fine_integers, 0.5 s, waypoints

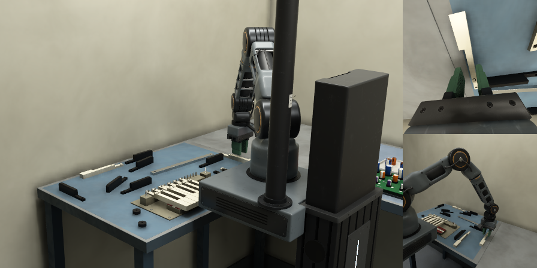R 427 -315 43, 0 0 -100, 0 100 0, 26. Base. Camera -786 1279 735, 63 -71 -30, -75 -67 2
42658,-31466,4268,42,31369,-62,2563,0,0,0

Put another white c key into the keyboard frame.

43195,-31158,2660,41,31375,-71,2563,3,0,0
